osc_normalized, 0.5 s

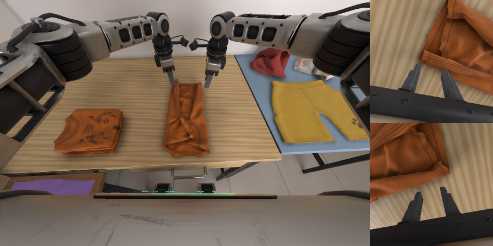R 556 -100 863, 1 7 -100, 99 -14 0, 37. L 585 62 856, -1 -12 -99, -98 -19 4, 42. Base. Head 0 58. Camera 109 0 1232, 53 0 -85, 0 -100 0

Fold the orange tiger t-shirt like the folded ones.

[0.206, 0.159, -0.090, 0.025, 0.000, 0.219, 0.27, 0.053, -0.044, -0.060, 0.053, -0.050, -0.276, 0.29, 0.000, 0.000, 0.000, 0.000, 0.000]
